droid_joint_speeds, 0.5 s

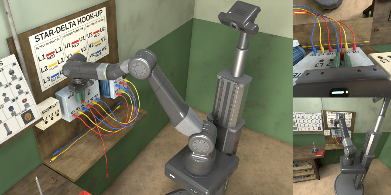R joints 65 48 48 -1 82 16, 270 -614 1036, 0 -4 -100, 99 16 0, 12. Torso joints 437. Base. Camera 939 464 1903, -60 -56 -57, -68 74 0

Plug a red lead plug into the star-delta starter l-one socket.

[0.00, 0.00, -0.01, 0.00, 0.00, 0.00, 1.00, 0.000, 0.000, 0.000, 0.000]
